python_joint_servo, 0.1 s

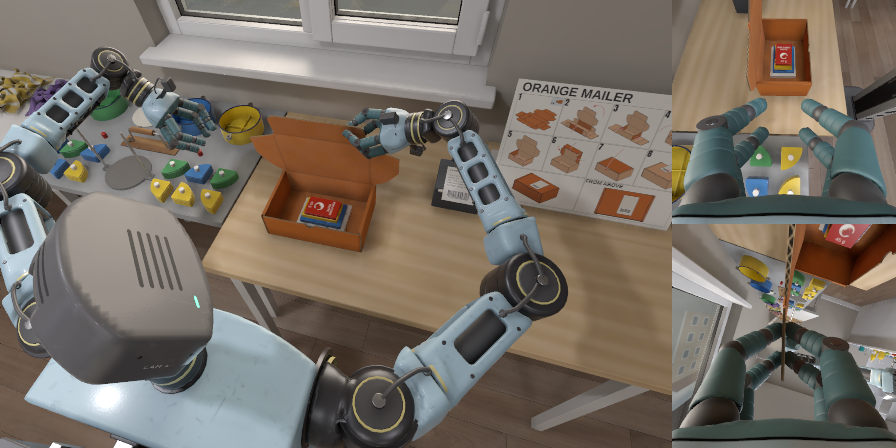R joints 85 43 -72 76 -44 60 11, 590 -69 269, 14 91 -40, -95 1 -32, 0, tips 19 -6 130, 19 6 131, -19 6 130, -19 -7 131. L joints 115 55 -113 63 -32 89 -172, 545 284 241, 0 -71 -71, -100 0 0, 35, tips 18 25 131, 19 -25 131, -19 -26 131, -19 26 131. Torso joints 613. Base. Camera -9 -245 821, 54 22 -81, 28 -96 -7
right.servo_j([1.488, 0.747, -1.260, 1.328, -0.773, 1.055, 0.200])
right.gripper.move(0.000)
right.move_thumb(0.019, -0.006, 0.130)
right.move_index(0.019, 0.006, 0.131)
right.move_middle(-0.019, 0.006, 0.130)
right.move_ring(-0.019, -0.007, 0.131)
left.servo_j([2.006, 0.953, -1.967, 1.101, -0.557, 1.547, -3.007])
left.gripper.move(0.035)
left.move_thumb(0.018, 0.025, 0.131)
left.move_index(0.019, -0.025, 0.131)
left.move_middle(-0.019, -0.026, 0.131)
left.move_ring(-0.019, 0.026, 0.131)
torso.move(0.613)
base.move(0.000, 0.000, 0.000)

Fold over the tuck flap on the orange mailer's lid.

right.servo_j([1.362, 0.961, -1.222, 1.703, -0.834, 0.759, -0.060])
right.move_thumb(0.019, 0.018, 0.115)
right.move_index(0.019, -0.031, 0.102)
right.move_middle(-0.019, -0.027, 0.105)
right.move_ring(-0.019, 0.029, 0.104)
left.servo_j([2.006, 0.950, -1.967, 1.098, -0.557, 1.547, -3.006])
base.move(0.000, 0.000, -0.001)
